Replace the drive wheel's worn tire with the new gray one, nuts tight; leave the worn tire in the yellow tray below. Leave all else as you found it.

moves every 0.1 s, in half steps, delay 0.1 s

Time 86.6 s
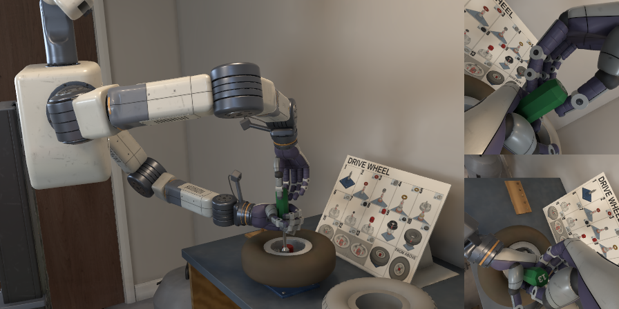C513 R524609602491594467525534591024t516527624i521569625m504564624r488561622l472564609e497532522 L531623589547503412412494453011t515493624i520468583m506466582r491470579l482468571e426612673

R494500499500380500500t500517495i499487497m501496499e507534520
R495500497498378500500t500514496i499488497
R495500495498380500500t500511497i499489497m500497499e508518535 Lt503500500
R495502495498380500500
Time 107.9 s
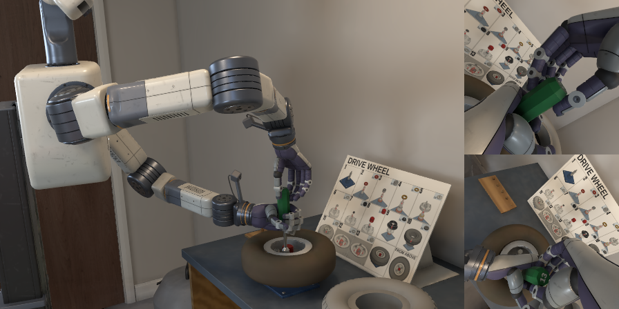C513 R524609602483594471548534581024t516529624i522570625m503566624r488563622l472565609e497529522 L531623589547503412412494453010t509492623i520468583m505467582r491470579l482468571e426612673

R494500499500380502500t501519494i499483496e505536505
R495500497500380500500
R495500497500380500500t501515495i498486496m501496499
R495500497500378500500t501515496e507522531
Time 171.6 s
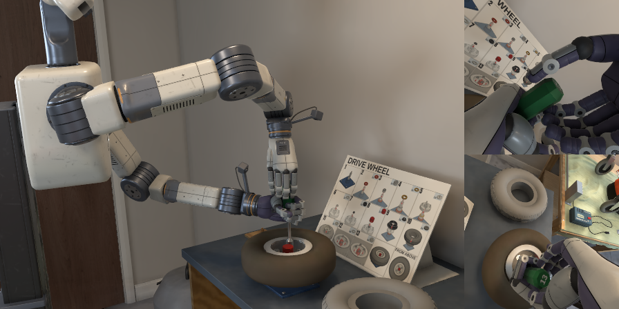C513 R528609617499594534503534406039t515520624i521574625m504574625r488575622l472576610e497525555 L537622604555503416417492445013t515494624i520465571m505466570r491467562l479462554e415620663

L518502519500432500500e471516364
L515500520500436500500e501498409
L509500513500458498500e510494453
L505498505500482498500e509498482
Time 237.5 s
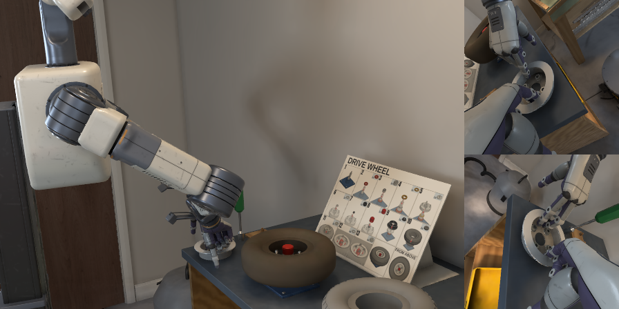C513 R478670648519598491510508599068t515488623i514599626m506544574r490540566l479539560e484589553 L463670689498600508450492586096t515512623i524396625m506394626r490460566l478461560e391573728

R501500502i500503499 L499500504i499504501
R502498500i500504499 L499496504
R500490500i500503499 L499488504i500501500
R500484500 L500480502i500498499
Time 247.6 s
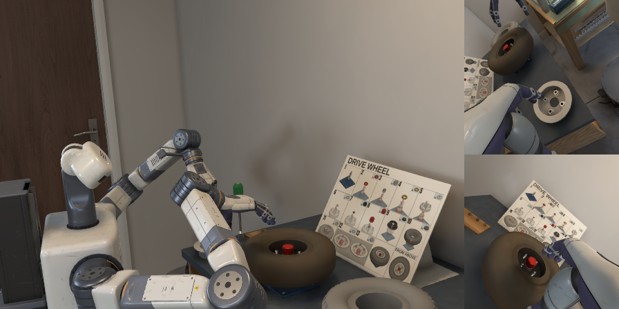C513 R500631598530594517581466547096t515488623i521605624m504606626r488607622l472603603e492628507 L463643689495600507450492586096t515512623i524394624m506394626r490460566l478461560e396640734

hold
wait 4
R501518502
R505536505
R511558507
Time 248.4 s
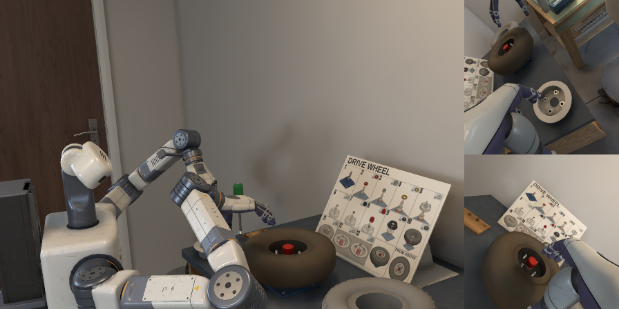C513 R500633599530594517581466547096t515488623i521605624m504606626r488607622l472603603e492630506 L463643690495600507450492586096t515512623i524394624m506394626r490460566l478461560e395640734

R515570508
R515572508
R513564507
R513552507
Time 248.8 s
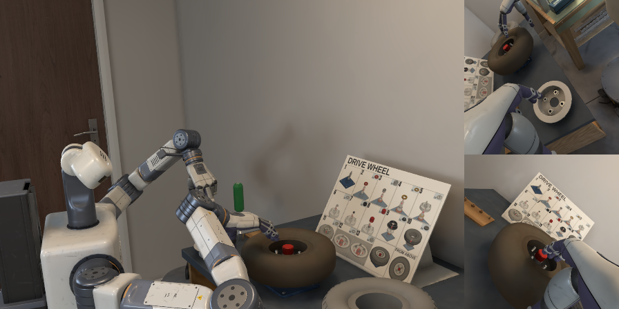C513 R503646600530594517581466547096t515488623i521605624m504606626r488607622l472603603e492639505 L463643689495600507450491586096t515512623i524394624m506394626r490460566l478461560e395640734

R513544507
R511532507
R507524504
R503512503e499502496
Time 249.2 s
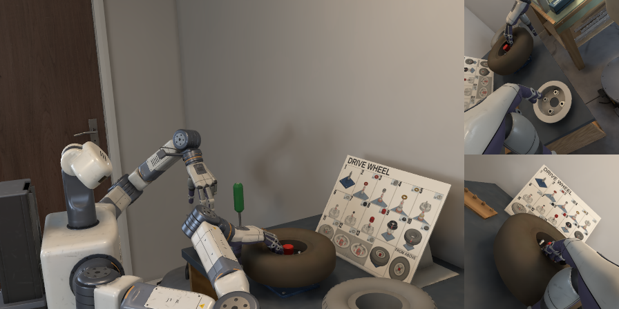C513 R505654602530594517581466547096t515488623i521606624m504606626r488607622l472603603e492643505 L463643689495600507450491586096t515512623i524394624m506394626r490460566l478461560e395640734

R502508500
Ri501499501
Ri501498501
hold
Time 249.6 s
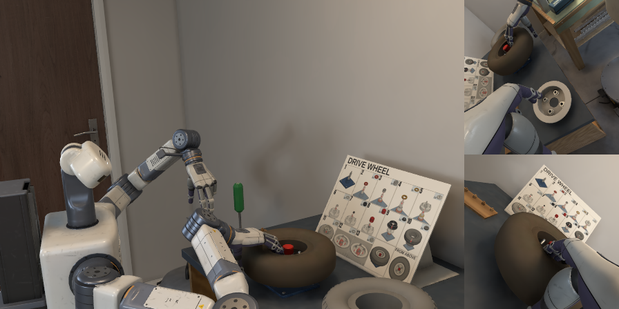C513 R505655602531594518581465547096t515488623i521607624m504606626r488607622l472603603e491643504 L462643689495600507450491586096t515512623i524394624m506394626r490460566l478461560e395640734

Rt500508502i501492503m500495500r500495500l500496502
Rt500517502i500483502m500488500r500488500l500490505
Rt500516501m500489500r500489500l500490505
Rt500508500m500489500r500489500l500489503
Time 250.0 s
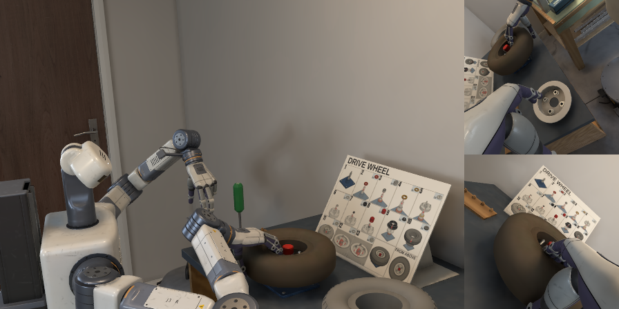C513 R505654602531593518581464547088t515497624i521604624m504596626r488596622l472595607e491643504 L462643690495600507450492586096t515512623i524394624m506394626r490460566l478461560e395640734

Rt500498500i500482502m500489500r500489500l500490502
Ri500484501m500489500r500490500
Rt500521501i500494501m500499500r500499500l500497502
Rt501543497i500489501m500498499r500499500
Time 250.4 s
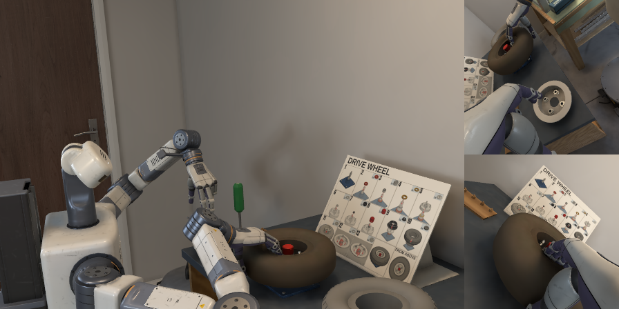C513 R506654602531593517581464547078t516496624i521591625m504586626r488589622l472593607e492643504 L463643690495600507450492586096t515512623i524394624m506394626r490460566l478461560e395640734

Rt503559489i500479500m500493498r500496500
Rt502554490i500475500m500489498r500494500l500495502
Rt502553489i500473500m500487498l500492503
hold
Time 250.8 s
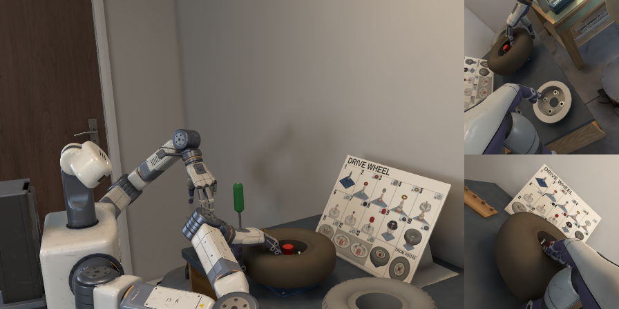C513 R505655602530594517581465547074t516501625i520593625m504588625r488592622l473595607e492642504 L462643689495600507450492586096t515512623i524394624m506394626r490460566l478461560e395640734

Rr500493500
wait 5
R502500500
R502492500t500553488l499493502
R502472500
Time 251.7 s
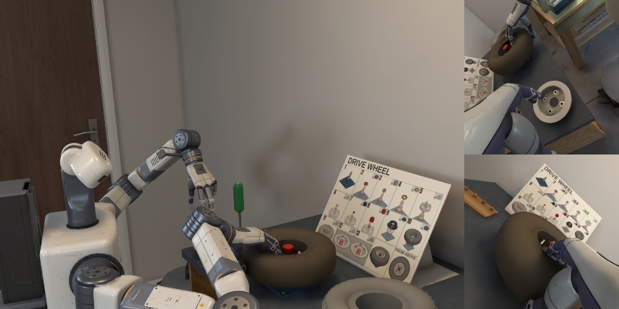C513 R505654602530594516581466548074t516500625i520592625m504587625r488591622l473594607e492642505 L463643690495600507450491586096t515512623i524394624m506394626r490460566l478461560e395640734

R500450500
R498424501
R498404501i501478500m501490498l499499500
R494392499504500491500
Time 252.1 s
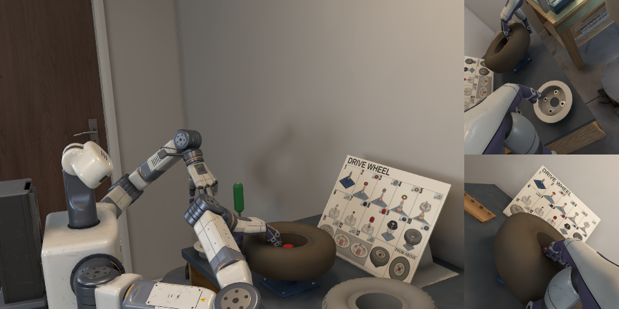C513 R506643602527595516582469548074t516498624i520590625m504586626r488590622l473591609e493636508 L463643690495600507450491586096t515512623i524394624m506394626r490460566l478461560e395640734

R494400499e499444512
R496420499
R498448500
R498472500
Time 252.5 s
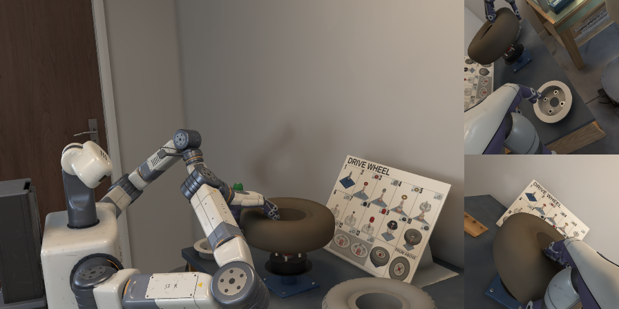C513 R505628602528595516582468548075t516499624i520591625m504586626r488590622l473591608e493627510 L463643690495600507450491586096t515512623i524394624m506394626r490460566l478461560e395640734

hold
hold
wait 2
R496492499504500491500
hold
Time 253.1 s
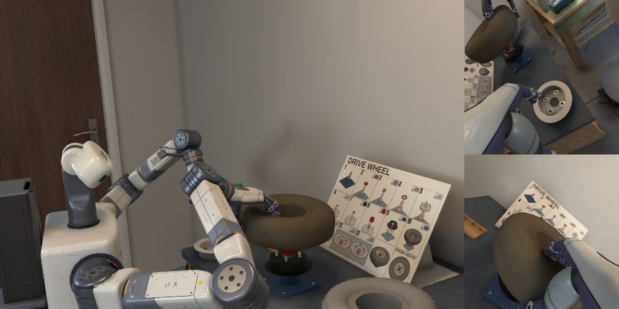C513 R505628602528595516582467547075t516499624i520591625m504586626r488590622l473591608e493627510 L463643690495600507450491586096t515512623i524394624m506394626r490460566l478461560e395640734

R496490499504500491500
hold
hold
hold
B497500502
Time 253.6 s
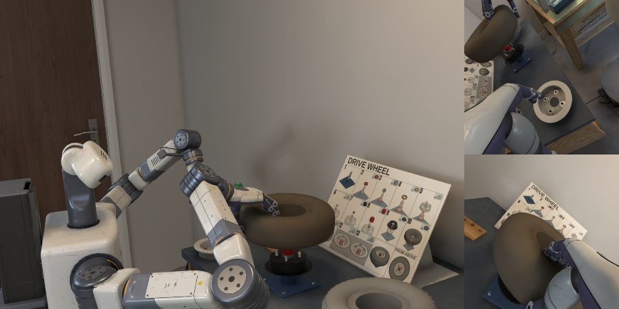C513 R505627602529594517581466547075t516499624i520591625m504586626r488590622l473591608e493627510 L463643690495600507450491586096t515512623i524394624m506394626r490460566l478461560e395640734

B488498506
R494490498t499555489 B476494512
B464492518
B453491523
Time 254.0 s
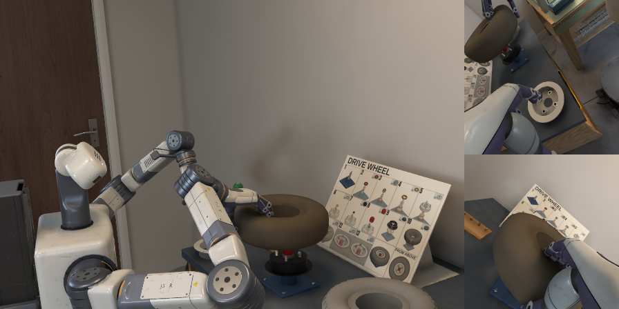C513 R497628602528594518580467550075t515499624i520591625m504586626r488590622l473591608e487627509 L452643688495600507447491585096t515512623i524394624m506394626r490460566l478461560e382640730

R490488499503500490500 B446490527
B440490530
B439491531
L496498499 B439492530
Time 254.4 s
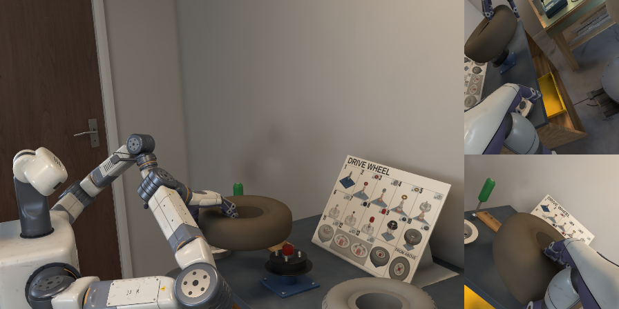C513 R471627601527594520575466557075t515499624i520591625m504586626r488590622l473592608e470627508 L418643682494600506440492579096t515512623i524394624m506394626r490460566l478461560e346640718

B443495528
B448497526
B457497522
Rt502555489m500490498l498500500 B468499516
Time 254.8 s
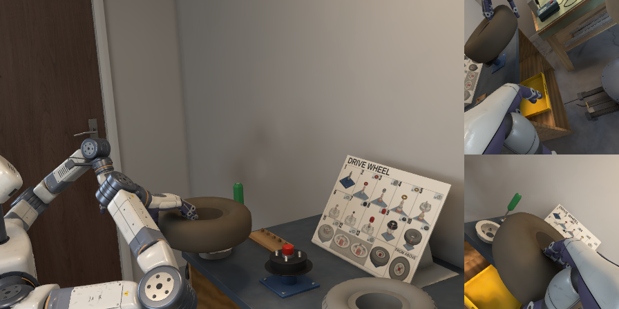C513 R448627599526594522570466563075t514499624i521591625m504586626r488591622l473591608e455627507 L389643677494600506434492574096t515512623i524394624m506394626r490460566l478461560e314640707

B479500510
hold
hold
R503494499
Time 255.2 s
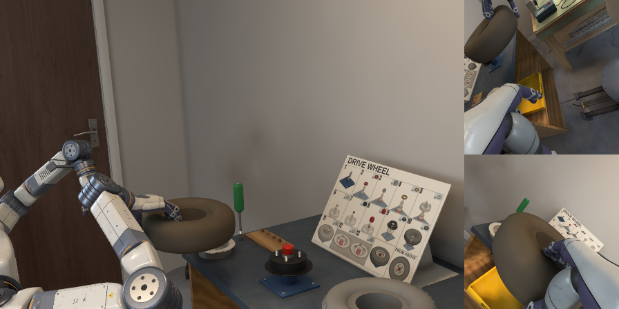C513 R443627599525594523569466564075t514499624i521591625m504586626r488591622l472592608e451627507 L382643675494600506432492573096t515512623i524394624m506394626r490460566l478461560e307640704

hold
hold
hold
hold
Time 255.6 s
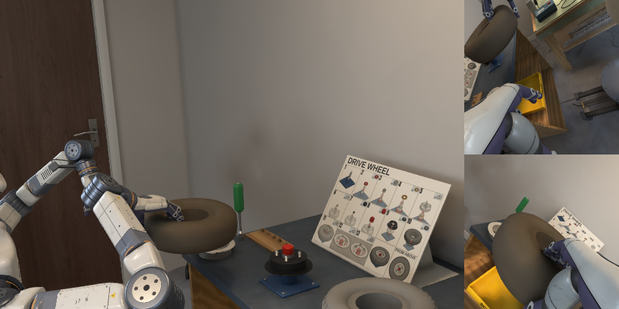C513 R443627599525594523569466564075t514499624i521591625m504586626r488591622l472592608e451627506 L383643675494600506433491573096t515512623i524394624m506394626r490460566l478461560e307640704

Rt503555489
hold
hold
R487498509503494495500
R476506521500488496500
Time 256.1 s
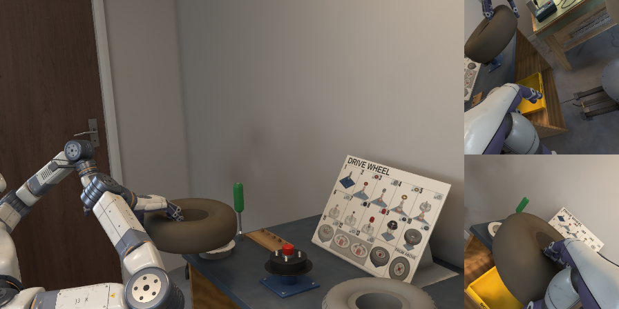C513 R443627599525594523569466564075t515499624i521591625m504586626r488591622l472592608e451627507 L383643675494600506433491573096t515512623i524394624m506394626r490460566l478461560e307640704

R458520544495476497500t503556489
R442530560492466498500
R424542578488456501500
R416550585487452503500
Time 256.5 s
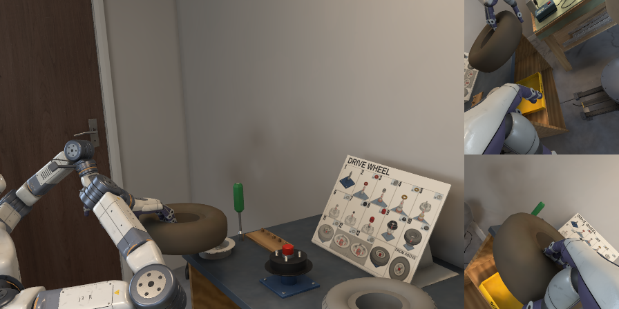C513 R434634608519596520557472578075t515499624i520591625m504586626r488591622l472591608e453629518 L383643675494600506433491573096t515512623i524394624m506394626r490460566l478461560e307640704

R416556581487450503500
R426564566487452503500
R444578534488456501500
R462592503491458500500
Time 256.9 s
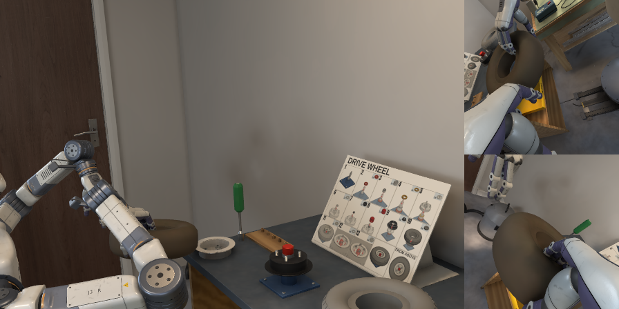C513 R418648623508599512528486595075t515499624i521591625m504586626r488591622l472591608e452636532 L383643675494600506433491573096t515512623i524394624m506394626r490460566l478461560e307640704

R484606469494462499500e503570454
R498612447496468498500e501580427
R509616439496474498500e497580409
R517614444498478499500e488570413
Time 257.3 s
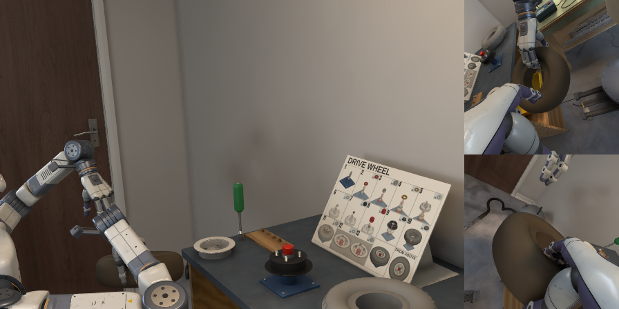C513 R415671617505600505503495600075t515499624i521591625m504586626r488591622l472592608e453652521 L383643675494600506432492573096t515512623i524394624m506394626r490460566l478461560e307640704

R538604461502492496500e484558420
R560594479507508495500e482554430
R588580500513528496500e479550449
R605574513516540495500t505556488r498493500l499501500e480548465
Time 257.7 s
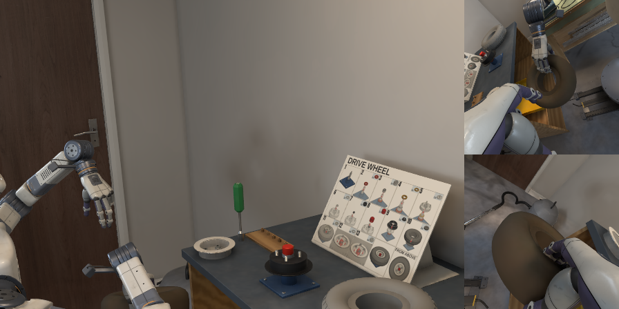C513 R425693611507600502501498600075t514499624i521591625m504587626r488592622l472592608e450663508 L383643675494600506433492573096t515512623i524394624m506394626r490460566l478461560e307640704

R613566524520548492500e481546484
R616564528521550490500
R617562530521552490500
R620562530521552490500
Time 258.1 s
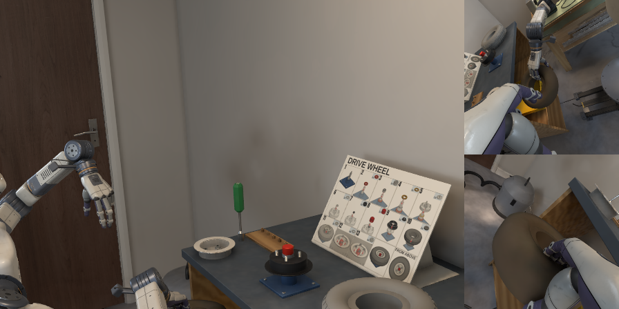C513 R448709616512599507532489594075t515499624i521592625m504587626r488592622l471593608e446672508 L383643675494600506433491573096t515512623i524394624m506394626r490460566l478461560e307640704

R618562529521550490500
R617562530522550489500e481548542
R616562532522552489500e481544555
R618560533520552488500e477546567
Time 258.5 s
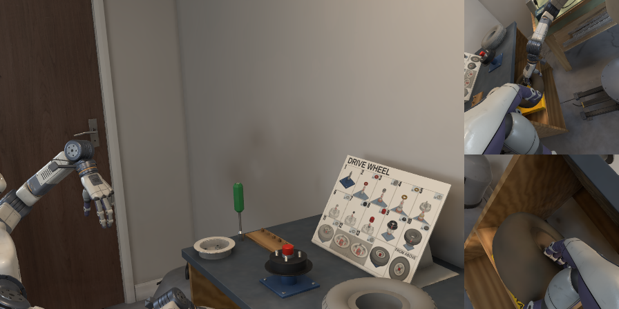C513 R472724621519598510562480576075t515499624i521592625m504587626r488592622l471593608e443681516 L383643675494600506433491573096t515512623i524394624m506394626r490460566l478461560e307640704

R611560529520548488500
R600560528519542485500
R579560525517534484500t505555488l501499500
R557560520515524483500
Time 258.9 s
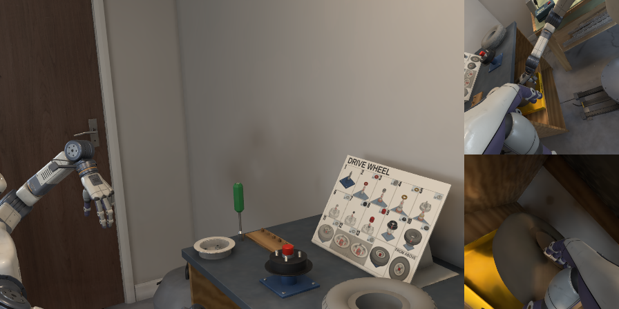C513 R495739627526596512581472551075t515499624i521592625m504587626r487592622l471593608e437690531 L383643675494600506433491573096t515512623i524394624m506394626r490460566l478461560e307640704

R533558515514514482500
R517554511512506481500e475520541
R509548509509502482500e477516536
R505538507e479516532
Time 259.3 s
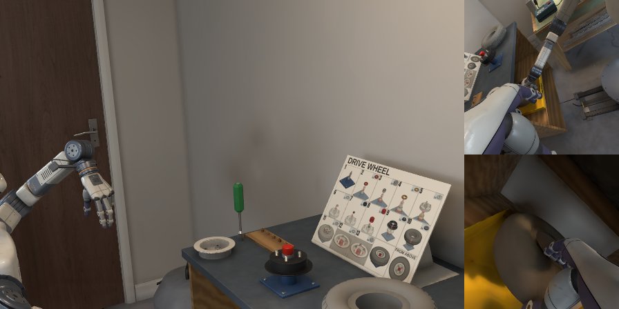C513 R502754629534593514583464541075t517499624i520592625m504587626r487591622l472592608e431694540 L383643675494600506433491573096t515512623i524394624m506394626r490460566l478461560e307639704

R500530504505500489500e483518525
R497520501e487512516
R497506501503500490500e493510510
R498498499t502555488i501477499
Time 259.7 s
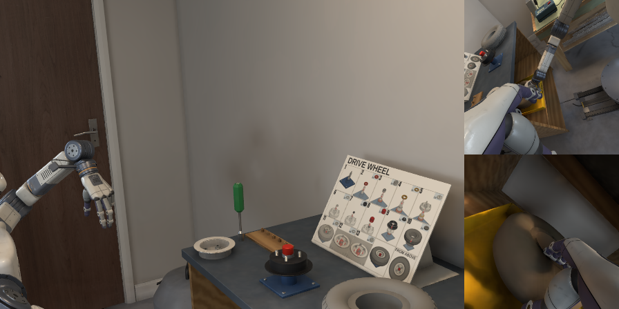C513 R502761630536592516582461541075t517499624i521592625m504587626r487591622l472592608e428695544 L383643675494600506433491573096t515512623i524394624m506394626r490460566l478461560e307639704

R498498499
hold
hold
hold
hold
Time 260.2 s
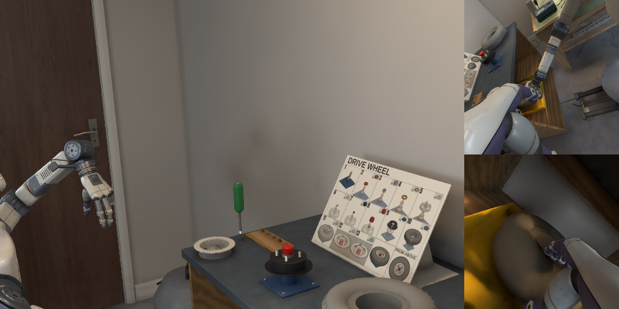C513 R502762630536592515582461541075t516500624i521592625m504587626r487592622l472593608e428695544 L383643675494600506433491573096t515512623i524394624m506394626r490460566l478461560e307640704

hold
hold
hold
hold
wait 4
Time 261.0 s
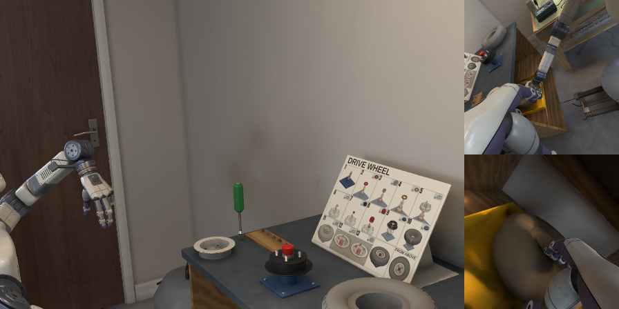C513 R502762630536592515582461541075t516500624i521592625m504587626r487592622l472593608e428695544 L383643675494600506433491573096t515512623i524394624m506394626r490460566l478461560e307640704

hold
Rt502555489m500488498r500493500l501499500
hold
hold
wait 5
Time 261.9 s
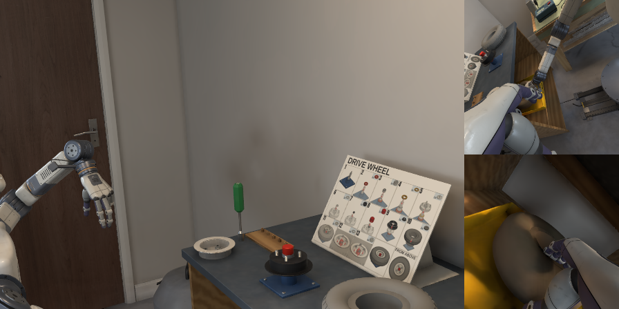C513 R502762630536592515582461541075t515500624i521592625m504587626r488592622l473593607e428695544 L383643675494600506433491573096t515512623i524394624m506394626r490460566l478461560e307640704

hold
hold
hold
hold
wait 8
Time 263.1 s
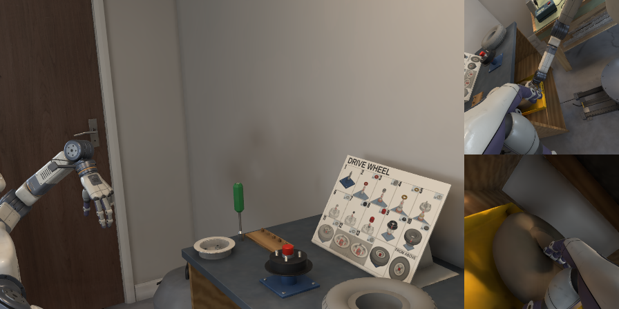C513 R502762630536592515582461541075t515500624i521592625m504587626r488592622l473593607e428695544 L383643675494600506433491573096t515512623i524394624m506394626r490460566l478461560e307640704

R500502500499500497500t501529499i500488501m500494499r500496500
Rt501500500i500500501m500499500r500500501l500500499
R500502500t500498500i500502500m500502500r500502500l500501500
Rt500497500i500503500m500504500r500504500l500505499
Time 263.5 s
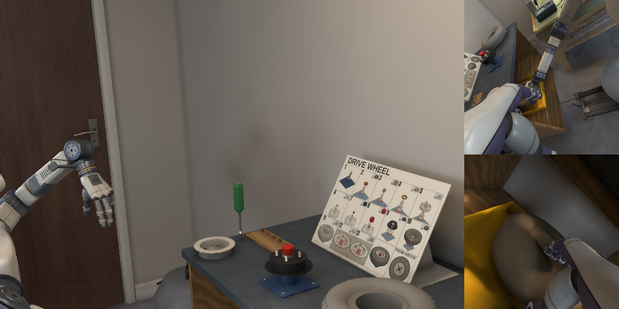C513 R502762630535592515583462542080t515497624i521595625m504588626r488593622l473594607e428695545 L382643675494600506433492573096t515512623i524394624m506394626r490460566l478461560e307640704

Rt500493500i500508500m500514500r500508499l500511495
Rt500491499i500509500m500515499r500510500
Rt500496499m500510499r500506500l499505497
Rl499502499
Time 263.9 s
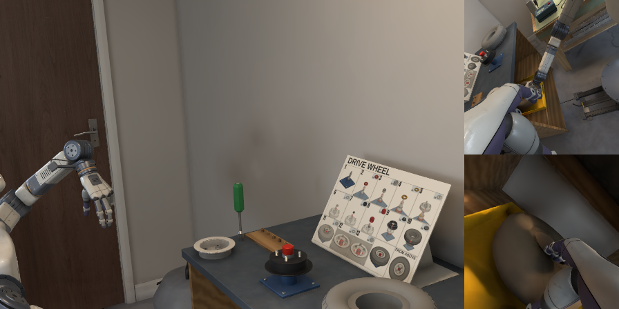C513 R502762630537592515582460541096t515489623i521605625m504603626r488604622l473601604e428695545 L382643675494600506433491573096t515512623i524394624m506394626r490460566l478461560e307640704

Rt500502501i500499501
hold
hold
hold
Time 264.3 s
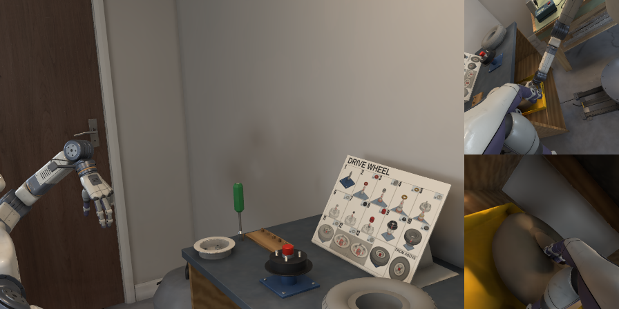C513 R502762630537592515582460541096t515491624i521604625m504603626r488603622l472602603e428695545 L382643675494600506433491573096t515512623i524394624m506394626r490460566l478461560e307640704

R498496499
R495488497i500499500
R488474496
R480458494499498502500
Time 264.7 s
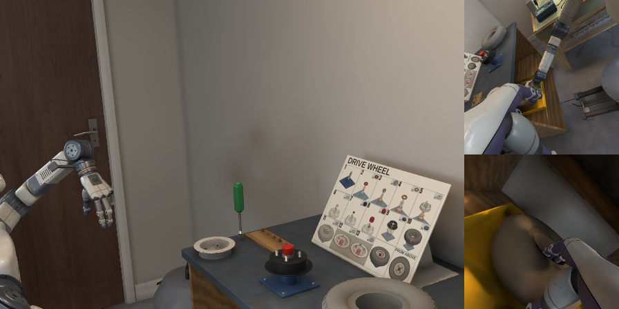C513 R501759629537592515582460541096t515491624i521600626m504603626r488603622l472602603e429696542 L382643675494600506433492573096t515512623i524394624m506394626r490460566l478461560e307640704

R471448492496492503500i501503499
R457444492494480504500
R442448495490466506500i500505499
R430456496484454510500
